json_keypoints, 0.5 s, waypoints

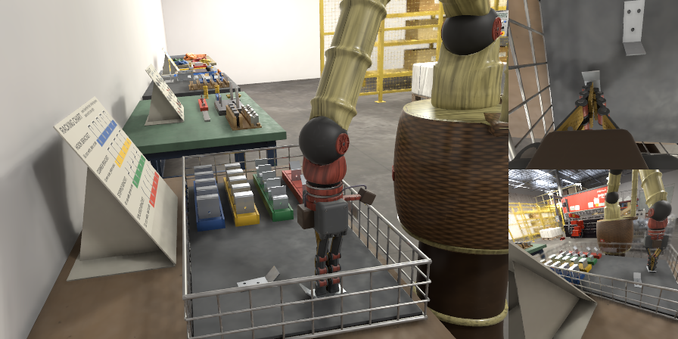R 340 507 35, 0 0 -100, 49 -87 0, 0. Base. Camera 264 1210 500, 26 -91 -31, -97 -25 -6
{"arm": {"points": [340.4, 506.5, 155.4, 335.3, 515.7, 35.5, 345.2, 498.3, 35.4]}, "base": [0.0, 0.0, 0.000]}

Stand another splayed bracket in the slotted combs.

{"arm": {"points": [353.4, 518.1, 185.4, 331.6, 537.0, 65.2, 360.4, 484.4, 66.6]}, "base": [0.4, -0.3, 0.000]}
